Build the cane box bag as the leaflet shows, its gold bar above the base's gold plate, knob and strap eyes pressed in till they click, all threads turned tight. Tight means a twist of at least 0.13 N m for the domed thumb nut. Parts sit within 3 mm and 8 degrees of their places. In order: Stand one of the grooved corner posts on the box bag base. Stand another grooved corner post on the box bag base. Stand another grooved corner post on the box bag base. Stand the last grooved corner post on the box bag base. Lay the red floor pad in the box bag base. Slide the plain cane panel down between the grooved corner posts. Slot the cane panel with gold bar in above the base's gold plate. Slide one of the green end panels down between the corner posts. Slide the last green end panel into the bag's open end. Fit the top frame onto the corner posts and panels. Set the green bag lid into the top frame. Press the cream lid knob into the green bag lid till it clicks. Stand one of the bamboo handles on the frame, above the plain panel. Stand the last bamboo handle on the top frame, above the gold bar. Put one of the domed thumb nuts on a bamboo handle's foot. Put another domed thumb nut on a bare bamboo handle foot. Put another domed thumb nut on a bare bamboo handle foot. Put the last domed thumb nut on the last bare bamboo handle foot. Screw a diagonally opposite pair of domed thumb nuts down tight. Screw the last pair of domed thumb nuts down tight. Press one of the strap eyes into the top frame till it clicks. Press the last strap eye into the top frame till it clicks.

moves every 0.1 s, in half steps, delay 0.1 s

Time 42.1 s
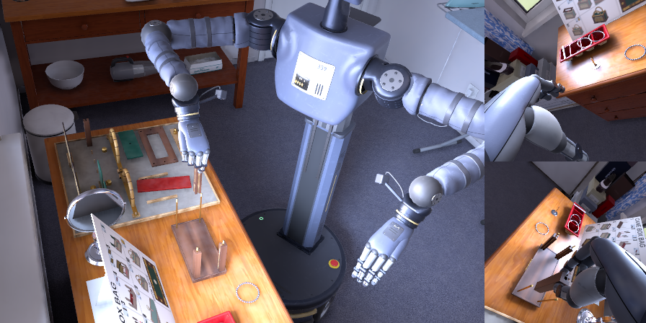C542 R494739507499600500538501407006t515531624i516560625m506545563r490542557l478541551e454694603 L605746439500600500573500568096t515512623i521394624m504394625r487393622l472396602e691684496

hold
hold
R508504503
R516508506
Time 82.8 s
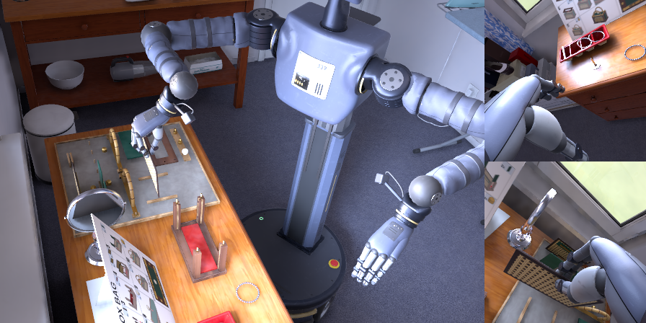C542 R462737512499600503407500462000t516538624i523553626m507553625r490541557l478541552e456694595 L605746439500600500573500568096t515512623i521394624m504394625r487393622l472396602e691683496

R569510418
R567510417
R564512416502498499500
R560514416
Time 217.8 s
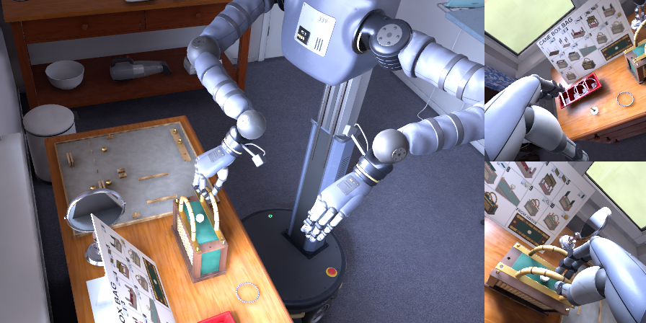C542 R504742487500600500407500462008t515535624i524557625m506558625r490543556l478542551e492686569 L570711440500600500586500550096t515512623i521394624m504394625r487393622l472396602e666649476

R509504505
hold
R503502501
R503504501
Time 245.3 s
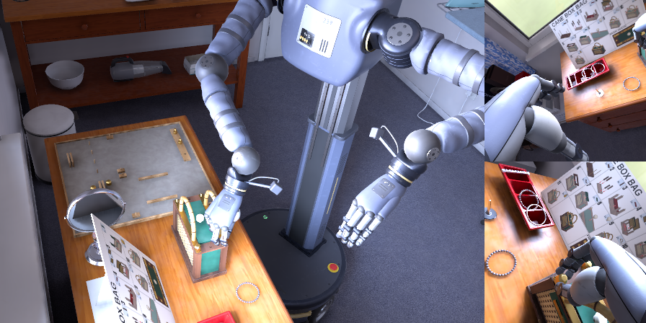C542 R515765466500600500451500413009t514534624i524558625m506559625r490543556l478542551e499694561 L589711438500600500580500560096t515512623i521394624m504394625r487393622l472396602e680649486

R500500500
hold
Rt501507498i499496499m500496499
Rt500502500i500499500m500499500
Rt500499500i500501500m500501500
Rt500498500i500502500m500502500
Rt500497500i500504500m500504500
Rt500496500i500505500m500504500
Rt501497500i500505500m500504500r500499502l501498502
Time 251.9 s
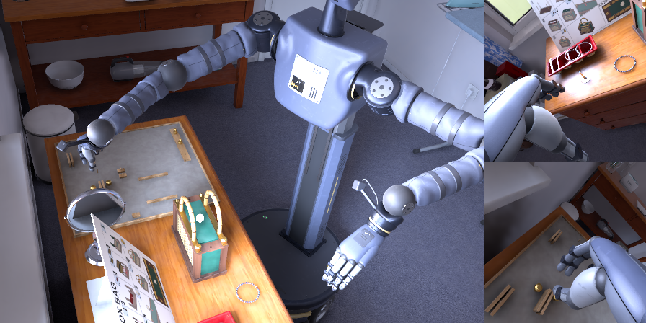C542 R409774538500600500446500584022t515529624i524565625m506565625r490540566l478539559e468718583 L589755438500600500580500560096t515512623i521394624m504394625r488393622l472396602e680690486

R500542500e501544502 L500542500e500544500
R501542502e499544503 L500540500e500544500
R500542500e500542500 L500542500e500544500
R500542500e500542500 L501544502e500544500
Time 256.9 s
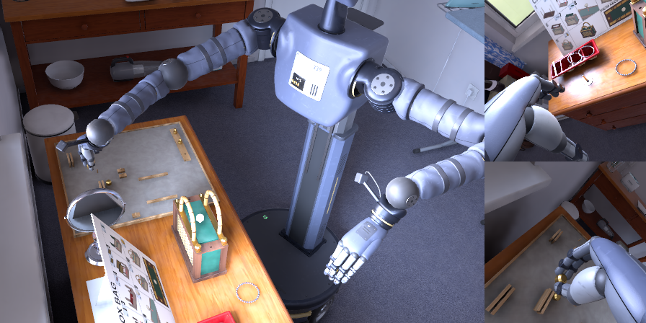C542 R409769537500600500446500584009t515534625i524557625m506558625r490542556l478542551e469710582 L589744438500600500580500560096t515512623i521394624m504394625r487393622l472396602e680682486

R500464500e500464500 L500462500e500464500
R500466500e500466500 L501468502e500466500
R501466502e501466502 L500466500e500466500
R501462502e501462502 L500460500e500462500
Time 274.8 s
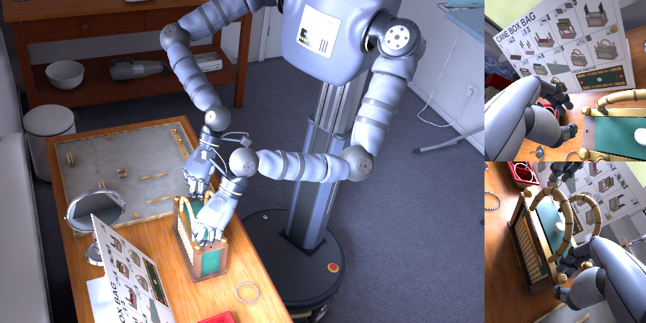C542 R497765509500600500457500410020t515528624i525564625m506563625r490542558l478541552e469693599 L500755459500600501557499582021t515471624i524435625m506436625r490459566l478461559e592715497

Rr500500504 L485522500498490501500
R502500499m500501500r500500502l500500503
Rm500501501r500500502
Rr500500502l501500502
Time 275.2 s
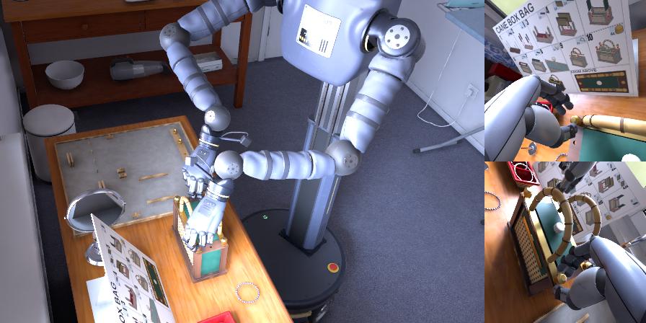C542 R497765509500600500457500410021t515529624i524565625m506564625r490542562l478539557e469693599 L497759459500600500551500586021t515471624i524435625m506436625r490459566l478461559e589715499

Rr500499501
Rr500499501l500500501 L502506499
R503500501 L502510499
Rr500499501 L502514499
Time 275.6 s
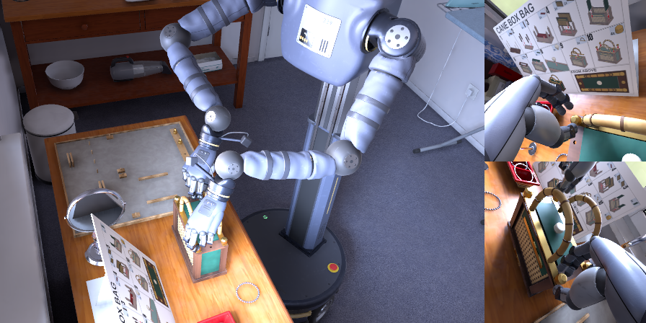C542 R497765509500600500457500410021t515529624i524565625m506565626r490541564l479539558e469693599 L498760459500600500551500586021t515471624i524435625m506436625r490459566l478461559e589715499

R502500499 L502516499
Rr500500501 L501516502
Rr500500501l500500501 L501514502
L500512500
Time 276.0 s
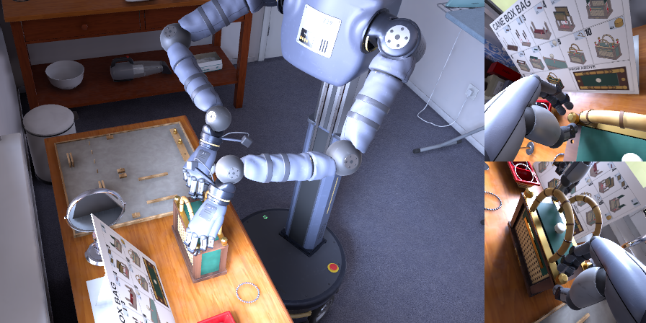C542 R497765509500600500457500410021t515529624i524565625m506565626r490540565l478539559e469693599 L498763459500600500551500586021t515471624i524435625m506436625r490459566l478461559e589716500

L500510500
hold
hold
hold
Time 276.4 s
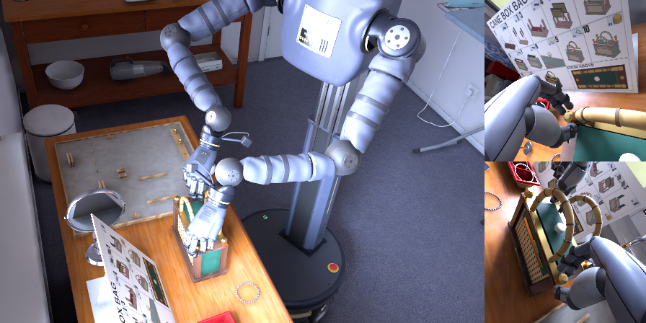C542 R497765509500600500457500410021t515529624i524565625m506565626r490540566l478539559e469693599 L498765459500600500551500586021t515471624i524435625m506436625r490459566l478461559e589716500

Rt500505500i500495500m500494500 L500500500500498500500t500495500i500505500m500505500
L500498500
Ri500495500m500494500 L500498500t500495500i500505500m500506500
Rt500499500i500495500m500494500 Li500505500m500506500
Ri500495500m500499499 Lt500501500i500501500m500506500
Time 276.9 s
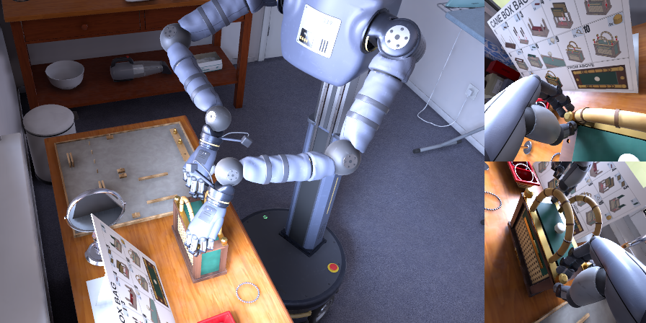C542 R497765509500600500457500410013t515532625i524560626m506559626r490540566l478539559e469693599 L498765459500600500551500586012t515467625i524440626m506441626r490459566l478461559e589716500

R502500499500506500500t500504499i500499499m500497498 L500500500500508500500t500496499i499502499m500501499
R503500501502540499500t500510498i499498499m500496498r500500498l501500498 L501500502502546499500t501490497i499503499m500502498r500500498l501500499
R501500502500572500500m500496498r500500497e536538467 L501500502503584501500t501489497i499503499r500500497l501500497
R503500501500580500500t501509498i499497499m500495498l501501497 L502500499501596502500i499504499m500503498
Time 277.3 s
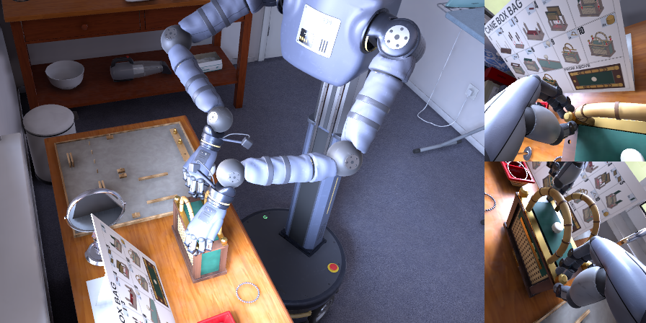C542 R497765509500600500440500420011t515533624i524559626m506559626r490540564l479539558e473697595 L498765459501600500569499572010t515466624i524440626m506442626r490459565l479461559e594714495

R502500499500576500500t501509497i499496498m500494497r500500497 L502500499501592502500i499505498m500504497r500500497l501500497
R500500500500570500500t502510497i499495498m500493497r500500497l501500498e547530456 L502500499501588502500t500491497i499506498m500505498r500500497
R500498500501566502500m499492497r500500497l500500498 L500500500501586502500t499490497i499507498m500505498l500500498
R500498500501564502500r500500497l500500498 L500498500501582502500r500500497l500500498e463454474
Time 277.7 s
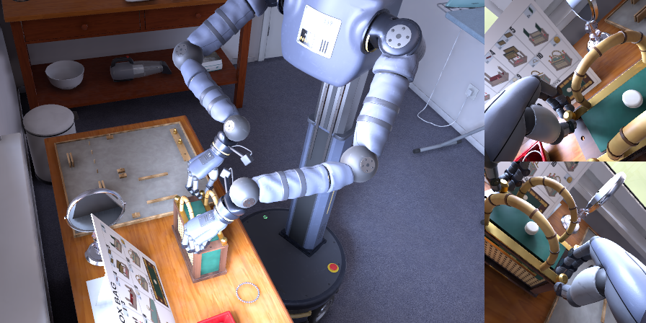C542 R497765509500600500407500464010t515533624i523558625m507559626r490540561l479540555e483704587 L498765459501600500599499512009t516465624i524440625m506442625r490460561l479460555e595707486

R500498500500576500500t501507498i500498499m500495498l500500498 L502498499503572501500l500500498
R500500500500588500500m500495498r500501498l500501498 L502498499500558500500t500490497r499499497l500499498
R503500501501562502500l500501498 L500498500500536500500
Rt501509497i499497499m500494497r499501498
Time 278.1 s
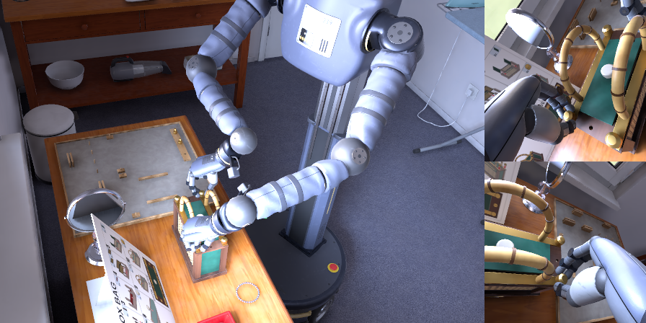C542 R497765509500600500402500520011t515533624i524558625m506559626r491541558l479540553e495709578 L498765459500600500593500464009t515465624i524440626m506442625r490459558l479460552e585699485

Rt501508498l500501499 Lr500499498l500499499
R501498502500500500500t500507498i499497499r499501499l500501499 L501498502
Rr500502499
Rt500506498i500498499m499496498r500501500 Lt500492497i499505498m500504498r500499499
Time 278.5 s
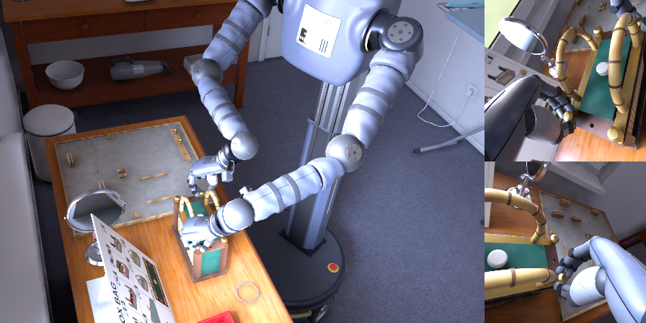C542 R497765509500600500403500524011t516533624i524559625m507559626r490543556l478542551e495709578 L498765459500600501592500462009t515465624i524440626m506442625r490458556l478459551e585699485

Rt500502500i500499500m500498500 Lt500497499i500502499m500502499r500499500
R502498499500494500500t500499500i500501500m500501500r500499500e491494499 L503498501500498500500t500501500i500499500m500499500r500500501
R500498500500460500500t500498500i500502500m500502500r500499500e467488519 L502498499500480500500t500502500i500498500m500498500
R500500500500424500500t500497500i500503500m500503500 L500500500500456500500t500503500i500497500m500497500r500501500
R501500502500420500500t500497500i500503500m500503500 L501500502500438500500t500504500i500496500m500496500
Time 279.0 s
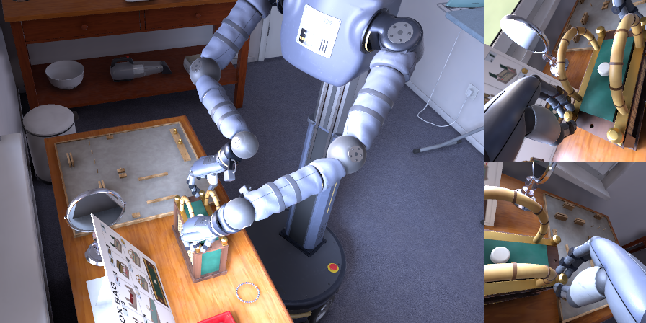C542 R497765508500600500400500504015t516531624i524560625m507561626r490542556l478542551e489707582 L498765458501600501596500472013t515467624i524438626m506440625r490458557l478459551e590702485

R502498504500432500500i500503500m500504500r500500501l500499501e447478540 L502498504500428500500e550536509
R501498502499440498500m500502499r500499504l500500503 L501500502500422500500m500497500r500501502l500501501
R498500501499438498500i500502500l500499503 L500502500500418500500r500502503l501503503
R498500501500434500500r500499507l501498506e456468539 L498500501500416500500i499500500r500501506l501502505
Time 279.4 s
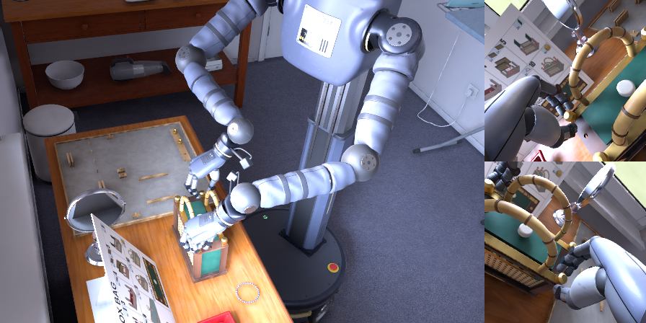C542 R498765509500600500411500453020t515529624i524564625m507565625r490541559l478541553e479702591 L498765459500600501597499526020t515471624i524435626m506436625r490459558l478459552e597709488

R498500501500426500500 L496498502500408500500r500500504l500500504
R498500501499416498500r500500504l500500503 L496500502499400498500r500500502l500500503
R501500502499434498500i500501501l500500502e464462528 L499500503499422498500i500501500r500500502
R498500501499470498500 L501500502497462499500r500500502l500500502
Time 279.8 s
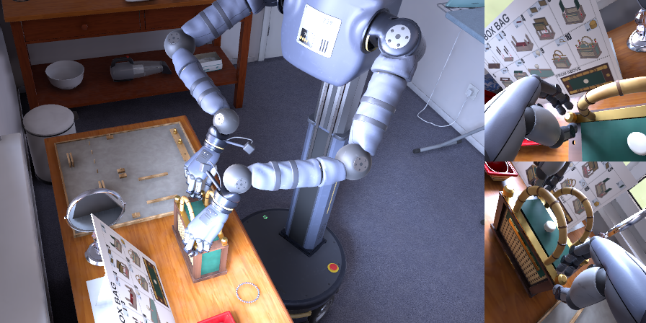C542 R497765509499600500451500413021t515529624i524564625m507565625r490540565l478539558e470693598 L497765459499600501559500581021t515471624i523435626m506435625r490460562l478461557e591715497

R501500497 Lr500500502
Lr500500502l500500502
Lr500500502
hold
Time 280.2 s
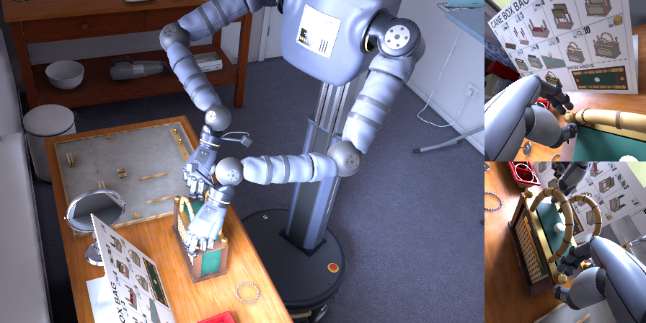C542 R498765509500600500457500410021t515529624i523564625m507565625r490540565l478539559e469693598 L498765459499600500551500586020t515471624i524435626m506435625r490460565l478461559e590715498

hold
R496502502 L497500503
hold
hold
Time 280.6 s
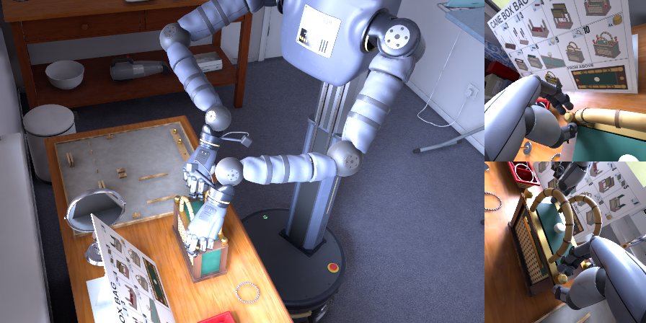C542 R497765509500600500457500410021t515529624i523564625m507565625r490540565l478539559e469693599 L498765459500600500551500586020t515470624i524435626m506435625r490460566l478461560e590715498

hold
Rt500501500i501500500m500499500r500500501 Li500502500m500501500
R500500500t500505500i500495500m500495500 Lt500496500i500506500m500505500
Lm500505500
Rt500505500i500494500m500495500 Lt500496500i500506500m500505500
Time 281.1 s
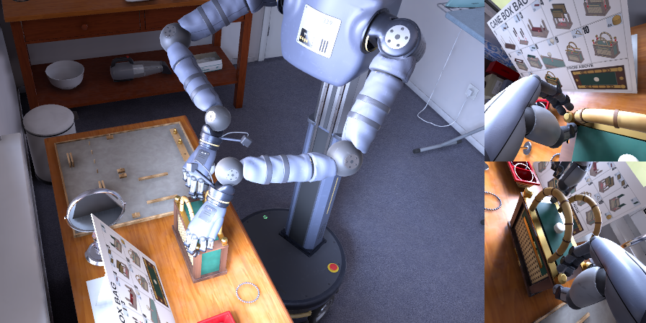C542 R497765509500600500457500410015t515531624i524561626m507562625r490540566l478539559e469693599 L498765459500600500551500586015t515469624i524439626m506438626r490460566l478461560e590715498

Rt500499500i500494500m500495500 Lt500501500i500506500
Ri500499500m500495500 Lt500497499i500503499m500502499
R500500500500508500500t500505499i499498499m499499499r500500499 L500502500502508499500t501492498i499504498m500504498r500500498l501500498
R501500502500540500500t501511497i499497498m499498498r500500497l501500498 L500502500502546499500t501487496i499505497m500505497r500500497
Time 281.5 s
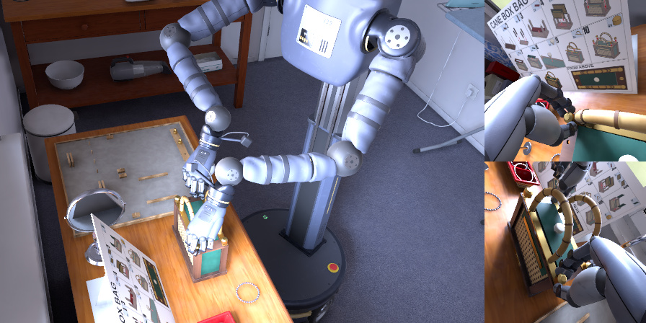C542 R497765509500600500456500410012t515531625i524558626m507558626r490540566l478539559e469693598 L497765459500600500552500586012t515468624i524442626m506441626r490460566l478461560e590715498

R503500501500572500500i499496498 L502500499500584500500t501488497r500500497l501499497
R502500499501580502500i499495498r500500497l501500497e545540459 L504498498501594502500i499505498m499505498r500500497
R501500497501572502500i499494498r500500497 L501500497501590502500m499506498r500500497l501500498
R499498498501566502500t502509497i499493498m500497498r500500497l501500497 L501500497501586502500i498507498r500500497l500500498
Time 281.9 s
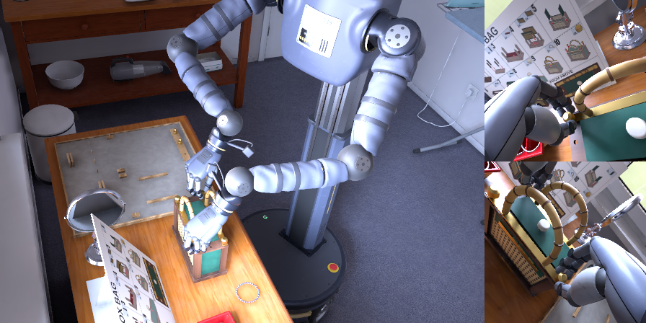C542 R498765509500600500419500442009t514534624i524559625m506558625r490540563l479539557e478701591 L498765459501600501590499543010t516466624i524442625m506441625r490460562l479460556e597710489

R499498498500562500500t503511497m500496498r500500497 L499498498501582502500
R499500498500560500500r500500497l500500498e542518460 L499500498501580502500t498490497r500500497l500500498
R499498498500572500500i498494498r500501497l500500498 L499498498501572502500
R499498498501588502500l500501498 L499498498501562502500i499506498r500499498l500499498
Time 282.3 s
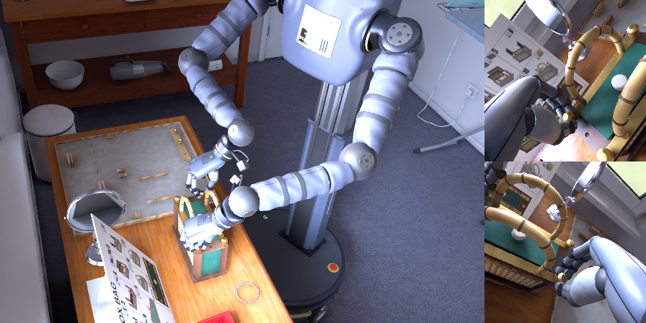C542 R497765509500600500401500486009t514534624i524558625m506558624r490540559l479539554e488707583 L498765459501600500599499484009t517466624i524442625m506442625r491460559l479460554e590702484

R500500500501568502500 L499498498501540502500
R502500499501528502500r499501499l500501499 L499498498500518500500
R500498500 L500498500500504500500t497490497r499499499l500499499
R500498500500500500500
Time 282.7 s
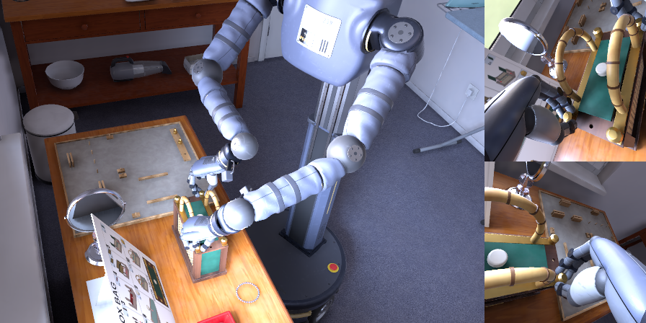C542 R498765509499600500403499525009t514534624i524558626m506558624r490541557l479540552e495709578 L498765459500600500592500461009t517466624i524442626m506442625r491459557l479459552e585699485

Rt503509497m500497499r500501499l500501499 Lt497491497i498505498m500504498
Rt501504499i499497499m500499500 Lt499496499i499502499m500502499
R500498500500498500500t500499500i500501500m500501500r500499500l500499500 Lt501500500i500499500m500499500r501500501l500501501
R498498501500468500500t500498500i500502500m500502500r500499501l500499501e470490517 L500500500500484500500t501502500i500499500m500499500
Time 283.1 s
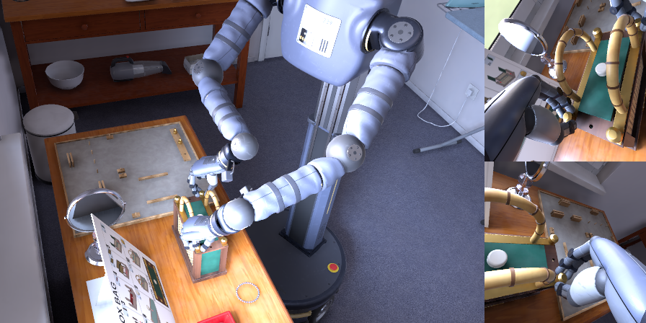C542 R498765509500600500403500524010t514534624i524559626m506558625r490542556l478541551e495709578 L498765459500600501592500461010t516466624i524441626m506441625r490459557l478458552e585699485

R498500501500430500500t500497500i500503500m500503500 L500500500499460498500t500503500i500498500m500497500e544518490
R501500502500418500500t500497500i500504500m500504500 L501500502499440498500t500504500i500497500m500496500
R502500504500430500500t500498500 L501500502500428500500i500497500e550532505
R501500502499438498500i500503500r500500501l501500501 L501500502500424500500t500501500
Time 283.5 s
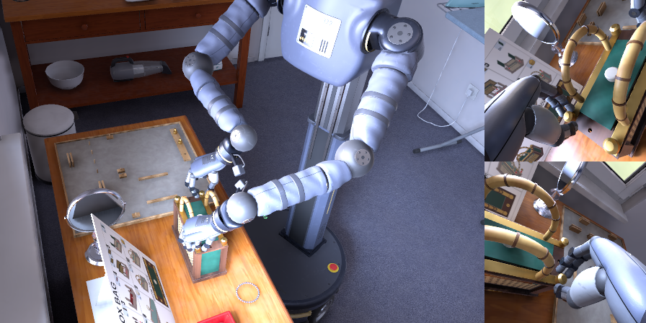C542 R497765509499600500403499478018t514530624i524563626m506562625r490541557l478540552e484705586 L498765459501600500600499493018t517470624i524438626m506437625r491459558l478459553e595704484

R500500500501438497500m500501500r500500502l501499504e455472537 L499500503500420500500t499500500i500497500m500499500r499501502l501501502
R500500500500436500500m500501500r500501504 L499500503500418500500l501501504
R498500501500432500500r500500504l500500502 L498500501500414500500t498500500r500501506l500501503
R499500503499422498500r500500504l500500502e454458539 L498500501500404500500
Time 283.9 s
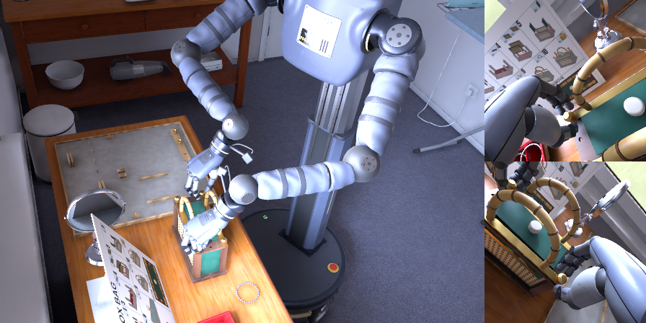C542 R498765509499600500424500435020t514529624i524565626m506564625r490541561l479539556e475699594 L498765459500600501586499551021t516471624i524435626m506436625r490460560l479460555e596711490

R501498502499426498500r500500502 L498500501500412500500m501500500r500500504l500500502
R500498500499458498500r500500502l500500502 L499500503497450499500
R499500498r500500502l500500502 L502502499499484498500r500500502
Ll500500502
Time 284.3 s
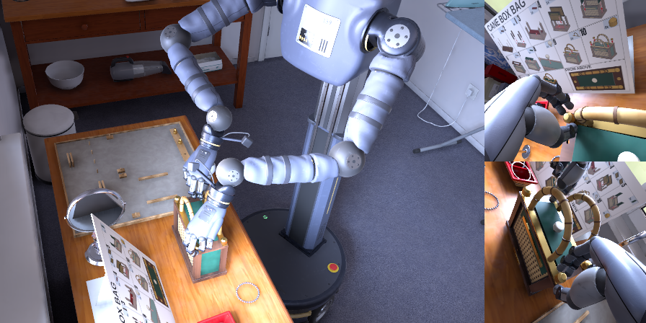C542 R497765509500600500456500410020t514529624i524565626m506564625r490541564l478539558e469693599 L497765459499600500552500585021t515471624i524435626m507436625r490460565l478461558e590714496

Rr500499501 Lr500500501
Rr500499501l501500501
Ll501500501
hold
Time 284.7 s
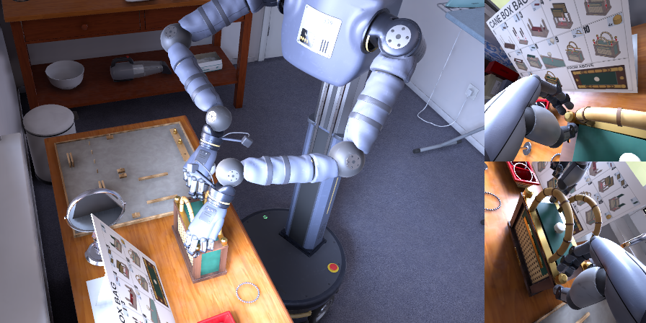C542 R497765509500600500456500410020t514529624i524565626m506564625r490540566l479539559e469693599 L498765459500600501552500586021t515471624i524435626m507436625r490460566l478461559e590714496

L500502500
hold
Lt501501500
hold
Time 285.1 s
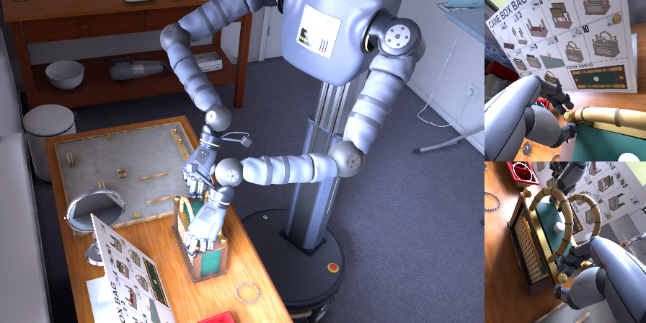C542 R497765509500600500456500410020t514529624i524565626m506564625r490540566l479539560e469693599 L498765459500600501552500586020t515471624i524435626m507436625r490460566l479461560e590714497

Rt501502500i500497500m500498500 Lt500498500i499504500m500503500
R500500500500498500500t501505500i500494500m500496500 Lt500495500i499506500m500505500
Ri500494500m500496500 L501498502500498500500i500506500m500506500
Rt500504500i500494500m500496500 Lt500496500i500507500m500506500
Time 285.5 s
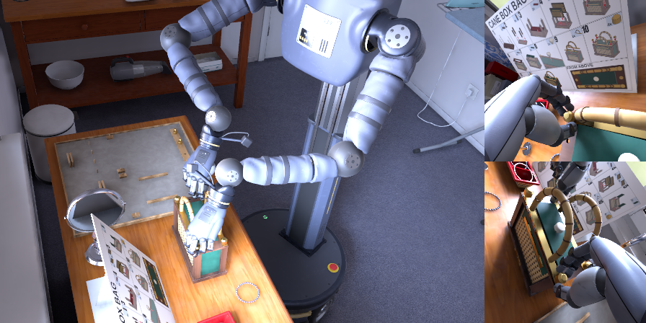C542 R497765509500600500456500410013t515533624i524560626m506561625r490540566l479539560e469693599 L498765459500600501551500586013t515467624i524439626m507440626r490460566l479461560e590714497

Rt500499500i500499499m500496500 Lt500496500i500501499m500501499
Rm500496500 Lt500497499i499504498m499502498
R501500502500504500500t500504499i499496499m501500500 L501500502499504498500t501493498i499505498m499504498r500500498l500500498
R501500502500532500500t500508498i499493499m500498499r500500499l500500499 L500500500500538500500t501489496i499508498m499507498r500500497
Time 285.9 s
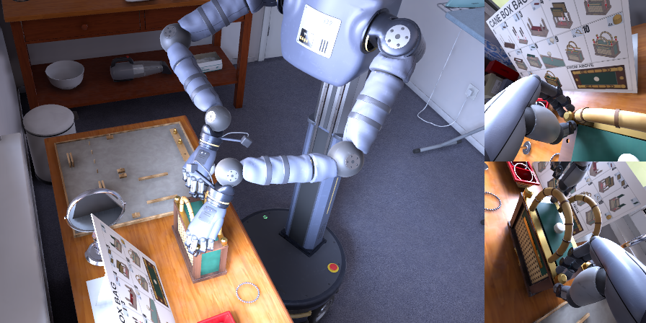C542 R497765509500600500455500411012t515532624i524560626m506559626r490540566l479539560e469693599 L498765459500600500552499585010t515466624i524440626m506441625r490460566l479461559e590714497

R503500501500568500500t501510498i499492499m500497498r500500497l500500497e535536470 L500500500500578500500m500506498r500500497l501500497
R502500499500578500500 L502498499501594502500r500500497
R502500499501572502500t503510497i498493497m500495497r500500497l501500497 L502500499501590502500i498506498r500500497l501500498
R502500499501566502500t504512496r500500497 L502500499501584502500r500500497l500500498
